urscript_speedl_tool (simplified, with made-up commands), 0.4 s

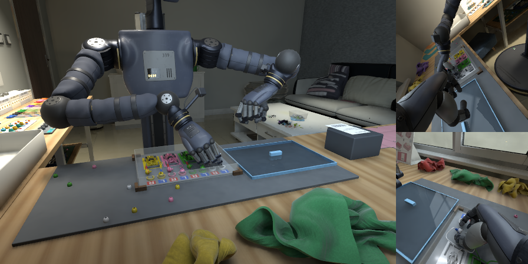R 48 297 655, 46 87 20, 39 1 -92, 10, tips 15 29 125, 16 64 125, 6 43 74, -10 40 66, -22 39 60. L 171 219 754, 0 100 0, 95 0 31, 11, tips 17 -28 107, 17 -65 108, 7 -44 74, -10 -40 66, -21 -39 59. Base. Camera 324, -1 30 95, 100 2 0

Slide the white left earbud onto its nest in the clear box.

right: speedl(in_tool([0.000, 0.000, 0.000, 0.00, 0.00, 0.00]), a=5)
right: rq_move(253)
right: set_thumb([0.001, 0.018, 0.000])
right: set_index([0.000, -0.017, 0.000])
right: set_middle([0.000, 0.000, 0.000])
right: set_ring([0.000, 0.000, 0.000])
right: set_little([0.000, 0.000, 0.000])
left: speedl(in_tool([0.000, 0.000, 0.000, 0.00, 0.00, 0.00]), a=5)
left: rq_move(226)
left: set_thumb([0.000, 0.000, 0.000])
left: set_index([0.000, 0.000, 0.000])
left: set_middle([0.000, 0.000, 0.000])
left: set_ring([0.000, 0.000, 0.000])
left: set_little([0.000, 0.000, 0.000])
set_base([0.000, 0.000, 0.000])
